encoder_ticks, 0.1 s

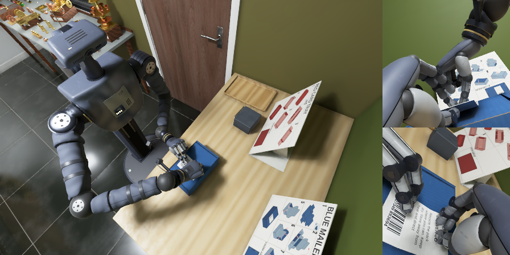R joints 69 34 -80 91 93 -43 -28, 548 -4 94, 6 20 -98, 26 94 21, 4, tips 15 37 124, 23 56 125, 7 57 125, -10 40 66, -22 40 59. L joints -5 16 -48 115 89 38 -77, 465 0 107, 86 -31 -40, -44 -8 -89, 20, tips 15 -28 124, 24 -63 125, 6 -63 125, -10 -40 66, -22 -39 59. Torso joints 660. Base. Camera 778 -205 969, -39 37 -84, 79 60 -9
2828,2431,1137,3083,3108,1564,1727,4,15,37,124,23,56,125,7,57,125,-10,40,66,-22,40,59,1993,2230,1507,3351,3060,2481,1172,20,15,-28,124,24,-63,125,6,-63,125,-10,-40,66,-22,-39,59,660,0,0,2048

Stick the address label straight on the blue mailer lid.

2822,2431,1135,3077,3110,1565,1718,14,13,27,125,23,56,125,6,56,125,-10,40,65,-21,40,59,1995,2229,1507,3350,3062,2481,1171,20,16,-28,124,24,-64,126,6,-63,125,-10,-40,66,-21,-39,59,659,0,0,2048
